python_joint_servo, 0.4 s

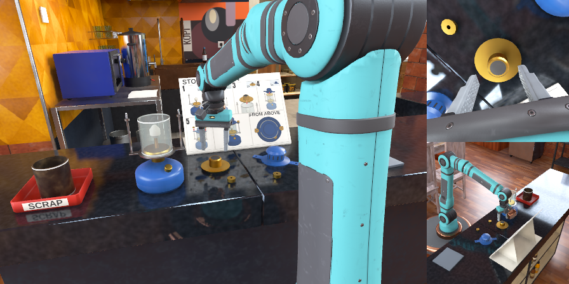R joints 15 2 107 0 72 29, 640 -157 879, 0 0 -100, 70 71 0, 64. Camera -83 282 1224, 80 -48 -36, -53 -85 -3
arm.servo_j([0.265, 0.030, 1.859, 0.000, 1.250, 0.513])
arm.gripper.move(0.064)

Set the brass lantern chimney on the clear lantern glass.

arm.servo_j([0.263, 0.050, 1.922, 0.000, 1.168, 0.515])
